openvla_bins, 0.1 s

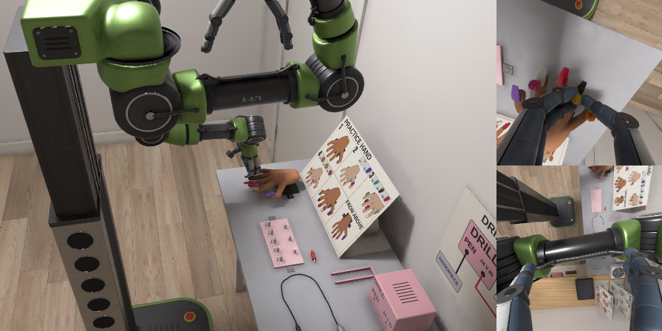R -1 -224 868, -4 76 65, 97 -12 19, 126, tips 0 -75 146, 12 74 147, -12 74 147. L 8 21 1764, 10 78 61, -46 -51 73, 3, tips 0 10 144, 12 -10 146, -12 -10 146. Base. Camera 2021, 3 -76 -65

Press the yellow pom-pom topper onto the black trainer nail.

128 128 128 128 128 128 255 128 128 128 128 128 128 128 128 128 128 129 128 128 128 128 0 128 128 128 128 128 128 128 128 128 128 128 128
